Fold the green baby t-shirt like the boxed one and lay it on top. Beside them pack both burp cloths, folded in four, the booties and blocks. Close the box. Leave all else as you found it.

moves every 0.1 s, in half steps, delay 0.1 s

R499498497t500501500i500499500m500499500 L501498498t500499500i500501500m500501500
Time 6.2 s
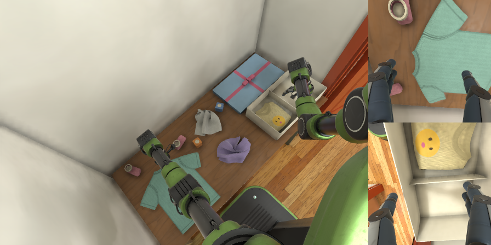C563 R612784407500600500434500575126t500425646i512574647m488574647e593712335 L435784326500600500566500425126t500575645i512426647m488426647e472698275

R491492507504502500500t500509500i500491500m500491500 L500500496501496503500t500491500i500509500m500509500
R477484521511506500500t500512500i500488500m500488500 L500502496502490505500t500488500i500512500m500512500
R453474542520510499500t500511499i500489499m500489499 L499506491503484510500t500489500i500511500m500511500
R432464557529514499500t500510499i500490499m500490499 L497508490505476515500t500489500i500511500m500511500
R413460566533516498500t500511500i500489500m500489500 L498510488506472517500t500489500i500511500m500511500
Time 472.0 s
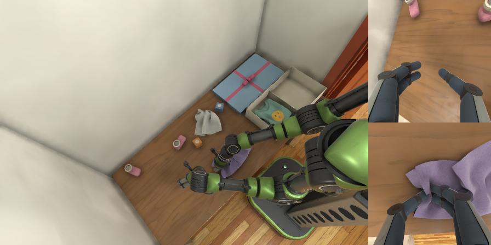C563 R505811327500600500575500567003t500489646i512509646m488509646e597722348 L456788307440580503559541569034t500526646i512475647m488475647e565740284

R507508503t500506499i500495500m500495500
Rt500502499i500494499m500499499
Ri500493499
R508508501t500507497i500496498m500495498
Rt500516493i500490495m500488495
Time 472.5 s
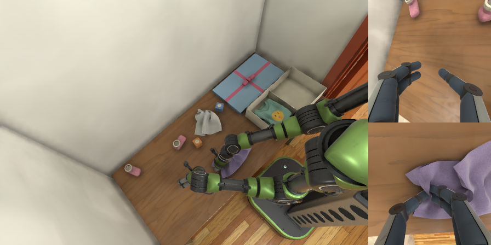C563 R505811327500600500575500567000t500490646i512506647m488509647e597722348 L456788307440580503559541569034t500526646i512475647m488475647e565740284

Rt500523488i500484492m500482492
Rt500524486i500483491m500481491
hold
R506506502m500483492
hold
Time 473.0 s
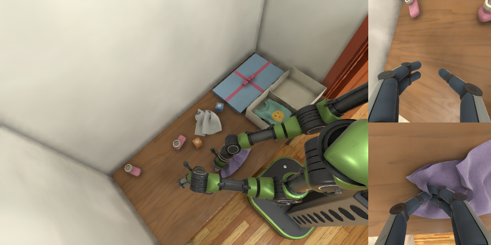C563 R505811327500600500575500567000t500494645i512505646m488505646e597722348 L456788307440580503559541569034t500526646i512475647m488475647e565740284

hold
R506502502 L502494501
R506490502e500482500 L502482501e498484499
R506470502e500466500 L502462501e498466499
R504448500e502454501 L503444499e498452499
R504436500e504452500 L503436499e498448499
R504440500e502450501 L503440499e498448499
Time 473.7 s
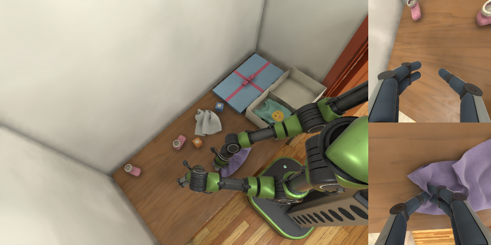C563 R505807327500600500575500567000t500494645i512505646m488504646e598718348 L456783307440580503559541569034t500526646i512475647m488475647e565736284

R504444500e500448500 L503444499e497448501
R502450501e496444500 L502450501e498448499
R500460500e490440498 L502462501e500448500
hold
hold
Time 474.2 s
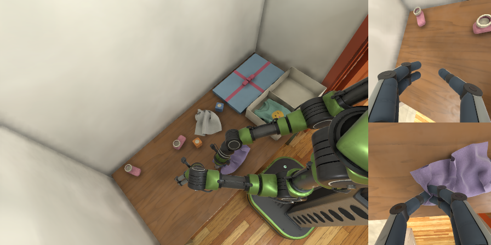C563 R505795327500600500575500567000t500494645i512505646m488504646e598707348 L456771307440580503559541569034t500526646i512475647m488475647e565725284

hold
hold
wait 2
R504496500 L503494499
R504486500e498486499 L503484499e498486499
R503468499e498468499 L503468499e498470499
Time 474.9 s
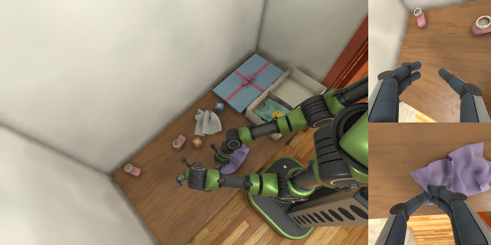C563 R505794327500600500575500567000t500494645i512505646m488504646e597705348 L456770307440580503559541569034t500526646i512475647m488475647e565723284

R502450501e500454500 L503450499e498454499
R502436501e504450501 L504438500e498448499
R504436501e504450501 L504436500e498448499
R503442499e500448500 L504442501e497448501
R503446499e498448499 L502446501e497450501
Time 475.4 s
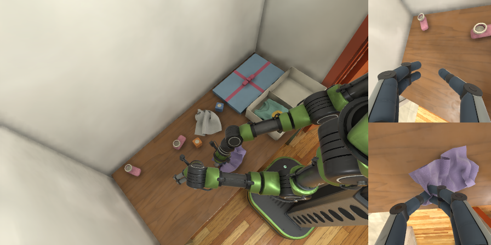C563 R505785327500600500575500567000t500494645i512505646m488504646e598697349 L456761307440580503559541569034t500526646i512475647m488475647e565715284

R503452499e494446500 L502454501e497450501
R502466501e490448498 L503468499e498454499
L503484499
hold
hold
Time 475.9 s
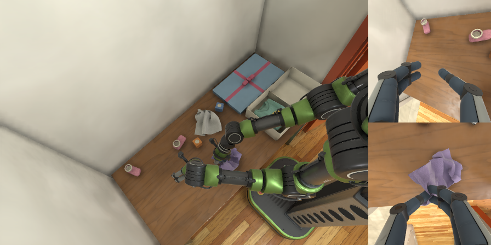C563 R505776327500600500575500567000t500494645i512505646m488504646e597687348 L456752307440580503559541569034t500526646i512475647m488475647e565705284

hold
hold
R510482506497500503500
R518466513495500507500
R531444527491500512500
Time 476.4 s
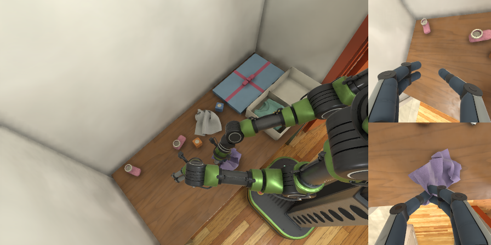C563 R505775327500600499575501567000t500494645i512505646m488504646e598687349 L456752307440580503559541569034t500526646i512475647m488475647e565705284

R540430535488500515500
R548422542485502516500
R552422548485502518500
R554424550488504515500
R554428550492506514500
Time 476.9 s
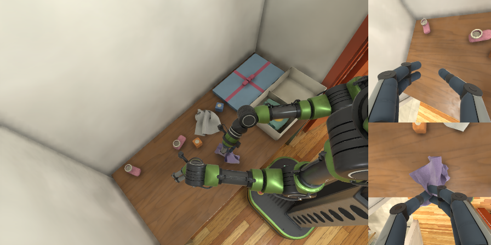C563 R514760335488599490574515565000t500494645i512505646m488504646e618698354 L456752307440580503559541569034t500526646i512475647m488475647e565705284

R555432553498508512500
R556438556499510513500
R554444555500510511500
R552450550498510510500
R544460542499508508500
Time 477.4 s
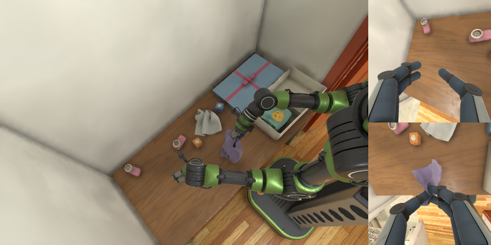C563 R525747347478597489576524560000t500494645i512505646m488504646e635703357 L456752307440580503559541569034t500526646i512475647m488475647e565705284

R533472532500506506500
R521484519
hold
hold
hold
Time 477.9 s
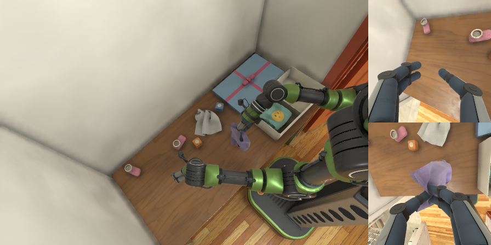C563 R530742352474596489578527557000t500494645i512505646m488504646e643704357 L456752307440580503559541569034t500526646i512475647m488475647e565705284

hold
hold
hold
hold
hold
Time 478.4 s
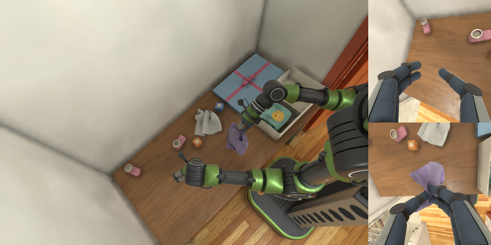C563 R530742352475596490578527557000t500494645i512505646m488504646e643704357 L456752307440580503559541569034t500526646i512475647m488475647e565705284

hold
hold
hold
hold
hold
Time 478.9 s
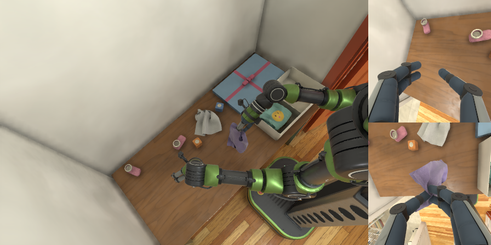C563 R530742352475596490578527557000t500494645i512505646m488504646e643704357 L456752307440580503559541569034t500526646i512475647m488475647e565705284

hold
hold
hold
hold
hold
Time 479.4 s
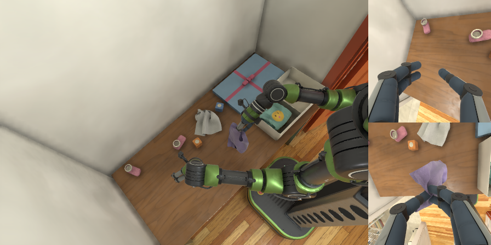C563 R530742352475596490578527557000t500494645i512505646m488504646e643704357 L456752307440580503559541569034t500526646i512475647m488475647e565705284

hold
hold
hold
hold
hold
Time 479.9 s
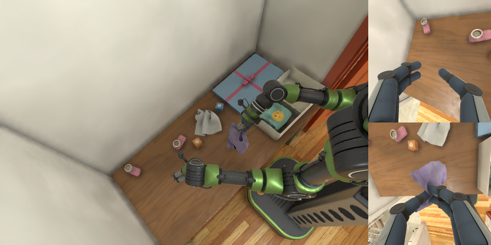C563 R530742352475596490578527557000t500494645i512505646m488504646e643704357 L456752307440580503559541569034t500526646i512475647m488475647e565705284

R510486508501504498500
R519470518503510499500
R529452530505516498500
R539442538508518497500
R545438545508522497500
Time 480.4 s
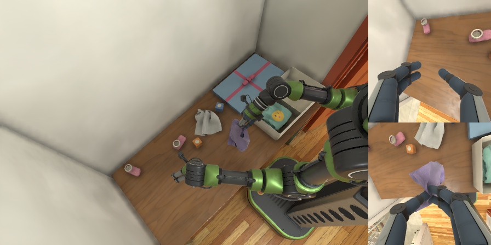C563 R533737355475597493581525553000t500494645i512505646m488504646e644704357 L456752307440580503559541569034t500526646i512475647m488475647e565705284

R549440551510524495500
R553450557510526497500
R556460560510528497500
R561474564508530501500
R562480567507532503500
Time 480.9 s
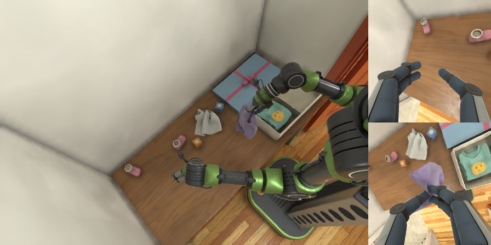C563 R543726367477597503590520538000t500494645i512505646m488504646e651705356 L456752307440580503559541569034t500526646i512475647m488475647e565705284

R564486567509532505500
R564488567508530507500
R564490567506530507500
R562492567506530507500
R562494567507530505500
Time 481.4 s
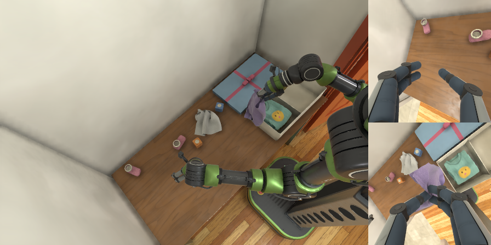C563 R556723382475596513596523518000t500494645i512505646m488504646e663704352 L456752307440580503559541569034t500526646i512475647m488475647e565705284

R562494568509530505500
R564494569508530507500
R564496567508530507500
R564496567506530507500
R564498567505530508500
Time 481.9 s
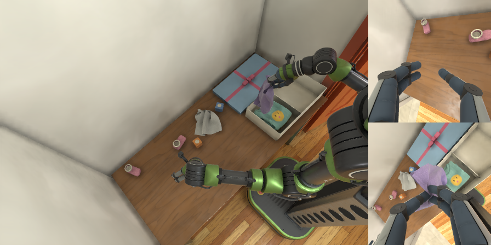C563 R569722397474594524596527498000t500494644i512505646m488504646e672702345 L456752307440580503559541569034t500526646i512475647m488475647e565705284

R564500567503530510500
R564500569500528511500
R562500568499528513500
R564500569497526514500
R564502567497526514500
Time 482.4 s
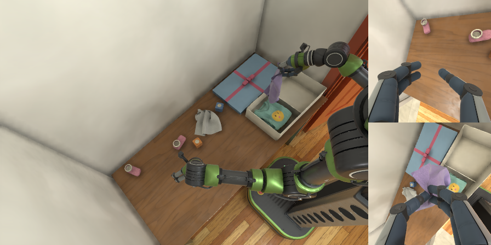C563 R582722412472591529591535478000t500494644i512505646m488504646e675700336 L456752307440580503559541569034t500526646i512475647m488475647e565705284

R564502567497526514500
R564502567499528515500
R564502569499528515500
R564502569499528515500t500521488
R564504569497528514500
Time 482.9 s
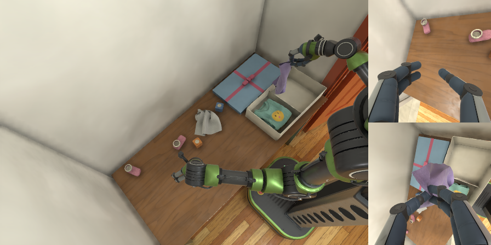C563 R596723427469589533581543460000t500495644i512505646m488504646e668699328 L456752307440580503559541569034t500526646i512475647m488475647e565705284

R562506567496530516500
R559510565496530516500
R553528559495528513500
R545548551495522509500
R531570536496516505500
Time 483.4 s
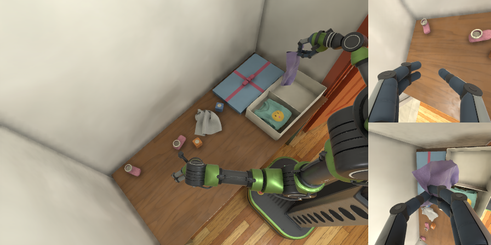C563 R609727442466587537564550442000t500495644i512505646m488504646e659701329 L456752307440580503559541569034t500526646i512475647m488475647e565705284

R519580522497512503500
R509582510
R503576503499504502500
R500562500
R501546498
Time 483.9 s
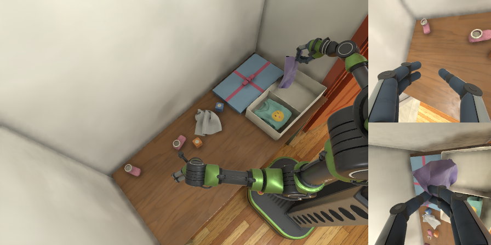C563 R611743446467587537560550437000t500495644i512505646m488504646e658701329 L456752307440580503559541569034t500526646i512475647m488475647e565705284

R501528498
hold
hold
hold
hold
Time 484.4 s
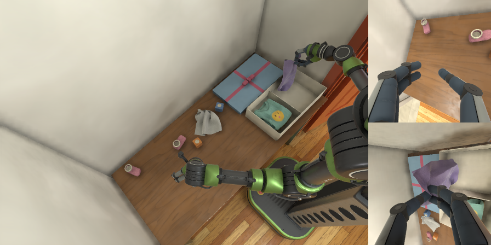C563 R610748446467587537560550437000t500495644i512505646m488504646e658701330 L456752307440580503559541569034t500526646i512475647m488475647e565705284

hold
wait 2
R499506502
R495516507498500499500
R494530510
R494540510497500497500
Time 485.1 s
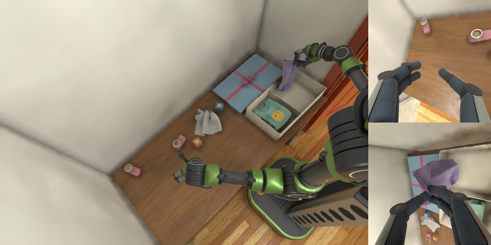C563 R610749446467587537560550437000t500495644i512505646m488504646e658701330 L456752307440580503559541569034t500526646i512475647m488475647e565705284

R495546507497500497500
R499546502495500496500
R509544488495500496500
R519536479495500496500 L503498499
R527528469495500496500
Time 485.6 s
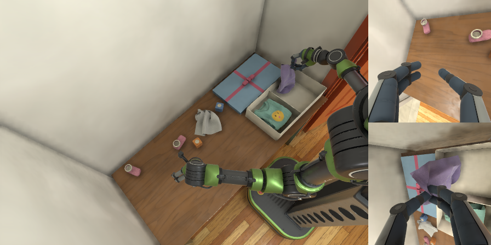C563 R610759447469589534561546436000t500495644i512505646m488504646e658702334 L456752307440580503559541569034t500526646i512475647m488475647e565705284

R531524465
R533522463497502497500
R533520465497500497500
R533516465497500497500
R529512468497500497500
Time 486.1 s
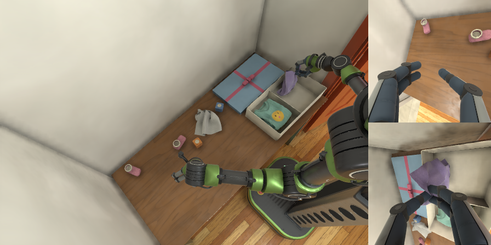C563 R616764439471590532562543435000t500495644i512505646m488504646e658701328 L456752307440580503559541569034t500526646i512475647m488475647e565705284

R525508473
R519504479
R511502487498500499500
hold
hold
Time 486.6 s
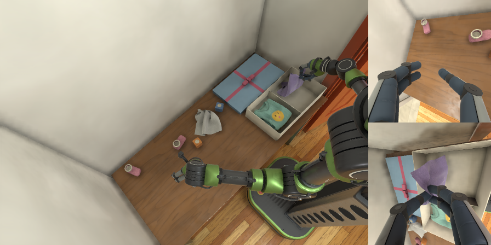C563 R620766435473591530563541434000t500495644i512505646m488504646e656699324 L456752307440580503559541569034t500526646i512475647m488475647e565705284

hold
hold
hold
hold
hold
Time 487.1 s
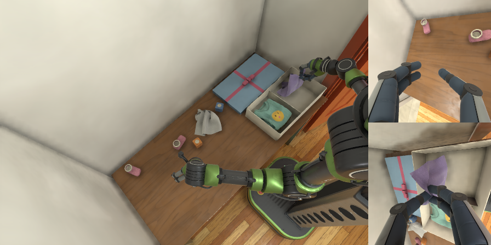C563 R620766435473591530563541434000t500495644i512505646m488504646e656699324 L456752307440580503559541569034t500526646i512475647m488475647e565705284

hold
R508506495497500497500
R514514486494500493500
R521526478489500489500
R526536471487500489500
R527542469485500488500
R527544469484500485500
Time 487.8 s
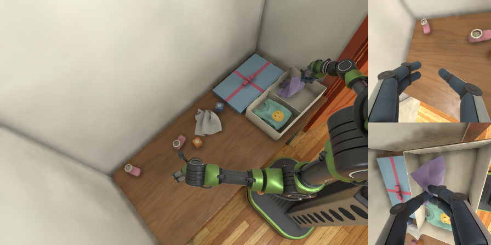C563 R623770432477594525565534432000t500495644i512505646m488504646e656699323 L456752307440580503559541569034t500526646i512475647m488475647e565705284

R526546471486500486500
R527546474487500489500
R524544475488500491500
R522540476490500492500
R518534481492500493500
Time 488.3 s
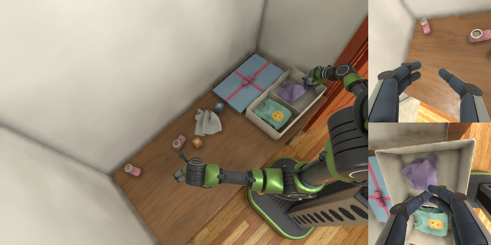C563 R628780426486598516567521429000t500495644i512505646m488504646e655699324 L456752307440580503559541569034t500526646i512475647m488475647e565705284

R512526485
R507516492497500497500
hold
hold
hold
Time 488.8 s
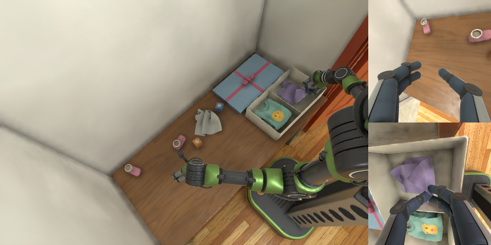C563 R630785423489599512568516428000t500495644i512505646m488504646e655699324 L456752307440580503559541569034t500526646i512475647m488475647e565705284

hold
R493502508
R485506518501500503500
R473510531
R466516538503500503500
R460522543
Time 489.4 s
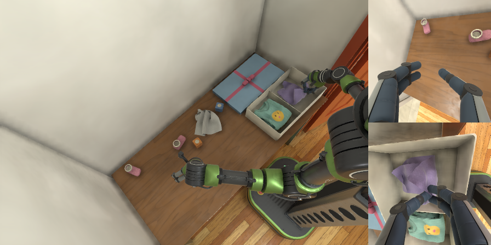C563 R628786425489599512568516428000t500495644i512505646m488504646e656700327 L456752307440580503559541569034t500526646i512475647m488475647e565705284

R458528542505500504500
R461532541
R463536540505500504500
R465542536505500504500
R469546531505500504500
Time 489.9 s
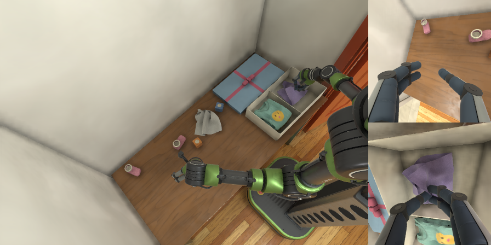C563 R619792434487598514568520429000t500495644i512505646m488504646e657703338 L456752307440580503559541569034t500526646i512475647m488475647e565705284

R473546526505500504500
R479544522
R485538516503500503500
R490530509
R496518505
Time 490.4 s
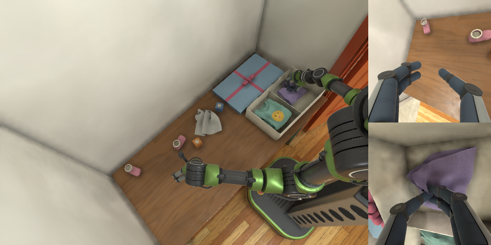C563 R613802440485597517567523430000t500495644i512505646m488504646e654705349 L456752307440580503559541569034t500526646i512475647m488475647e565705284

hold
hold
hold
R500504500501500503500
R499510502503500503500
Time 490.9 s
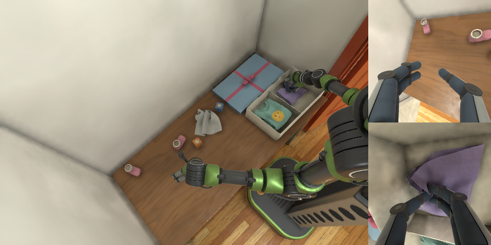C563 R613804441484597518567524430000t500495644i512505646m488504646e654705351 L456752307440580503559541569034t500526646i512475647m488475647e565705284

R500514504505500504500
R500514506505500504500
hold
hold
hold
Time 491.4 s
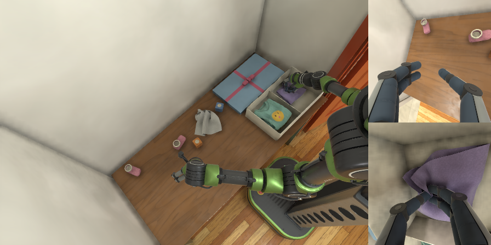C563 R612807442481596520566527430000t500495644i512505646m488504646e653705353 L456752307440580503559541569034t500526646i512475647m488475647e565705284

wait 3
Rt500511493i500493495m500495496
Rt500491500i500511500m500512500
Rt500481501i500518501m500519501
Rt500474502i500523502m500523502
Rt500482501i500517501m500517501
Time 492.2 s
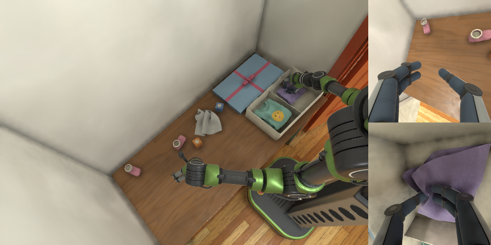C563 R612807442481596520566527430017t500483645i512516646m488516646e653705353 L456752307440580503559541569034t500526646i512475647m488475647e565705284

hold
Rt500498500i500505500
Ri500503500m500501500
hold
Ri500502500
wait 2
R500496500
R500492500
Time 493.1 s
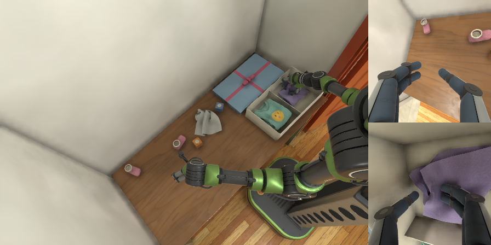C563 R612807442481596520566527430042t500470645i512530646m488529646e653705353 L456752307440580503559541569034t500526646i512475647m488475647e565705284

R500484500502500501500
R503476499503500503500i500499500
R503466497505500504500
R504456495505502504500
R502444490
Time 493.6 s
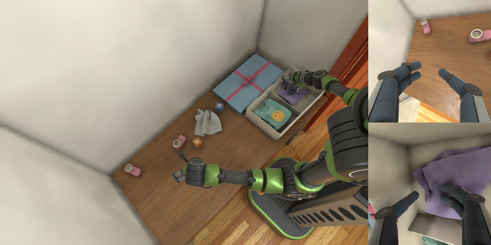C563 R612803442480596522566529431042t500470645i512530646m488529646e654705351 L456752307440580503559541569034t500526646i512475647m488475647e565705284

R501432485
R498420482498498499500
R497414480495498496500
R494420481492500493500
R496434483492502493500
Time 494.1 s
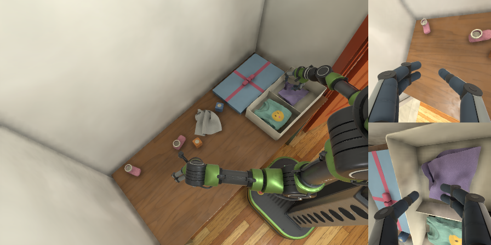C563 R612789439480596522566530431042t500470645i512529646m488529646e657703340 L456752307440580503559541569034t500526646i512475647m488475647e565705284

R498458489493502495500
R500478494
hold
hold
hold
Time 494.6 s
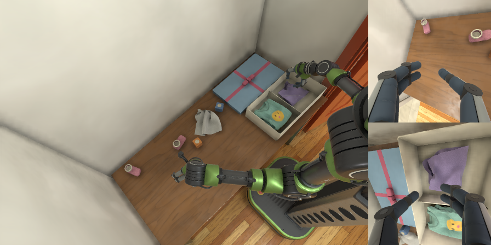C563 R611780437484597518566524429042t500470645i512529646m488529646e659703337 L456752307440580503559541569034t500526646i512475647m488475647e565705284

R486488491501494498500t500504500i500496500m500496500
R467474479501486496500t500505500i500495500m500495500
R443456463502478494500t500505500i500495500
R428446453501472492500t500505500i500495500m500496500
R414446446501468492500i500498500
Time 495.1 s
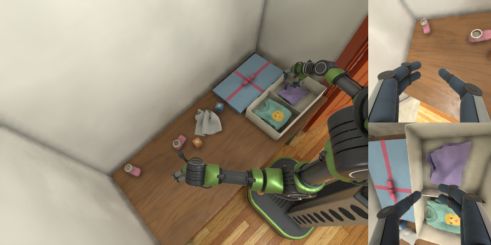C563 R605775433485597517573523436032t500475645i512524646m488524646e661703337 L456752307440580503559541569034t500526646i512475647m488475647e565705284

R407450445499466491500t500510497i500492498m500492498
R402458443498466493500t500503499i500497499m500498499
R399464444498464493500t500498501i500500501m500500501
R397468446498464493500
R396470447498464493500i500502501
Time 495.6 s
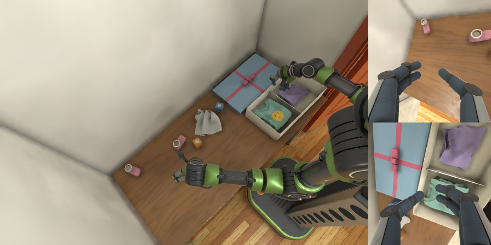C563 R584766422488598514588517456024t500479645i512520646m488521646e664703342 L456752307440580503559541569034t500526646i512475647m488475647e565705284

R394472447497466492500
R393476449497466492500
R393478449497466492500
R393480449497466492500
R393482449498466495500
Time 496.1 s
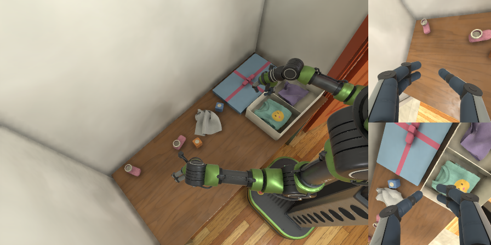C563 R561761411491599510597511480027t500478646i512522647m488521647e656705353 L456752307440580503559541569034t500526646i512475647m488475647e565705284

R391486448498466495500
R392490446496466494500
R392494446496468494500
R394496447496470494500
R395498445496472494500
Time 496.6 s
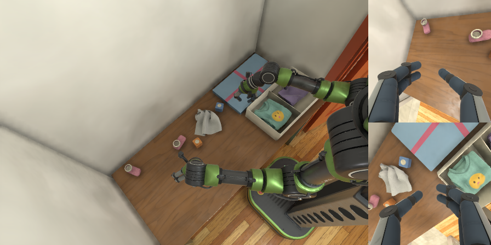C563 R537759400495600506600505504027t500478646i512522647m488521647e639704362 L456752307440580503559541569034t500526646i512475647m488475647e565705284

R395496445494474493500
R397496444493476495500
R402496448495478496500
R412498451495478496500
R430498460497482497500
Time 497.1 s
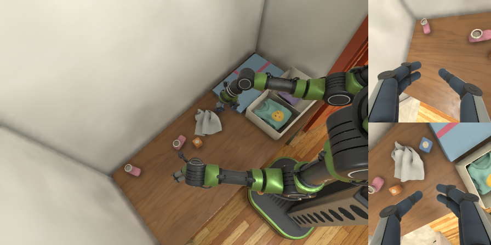C563 R514759388499600502597501522027t500478646i512522647m488521647e617697366 L456752307440580503559541569034t500526646i512475647m488475647e565705284

R447496471496486499500
R470496482
hold
hold
hold
